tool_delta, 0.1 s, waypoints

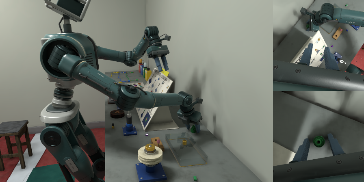R 282 501 1002, 33 89 32, 70 0 -72, 49. L 134 198 1085, 26 88 -40, -84 0 -55, 30. Base. Camera 1320, -1 28 96, 100 3 0

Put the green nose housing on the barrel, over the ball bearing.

R500500499500500499455 L500499500500500501500 B500500500
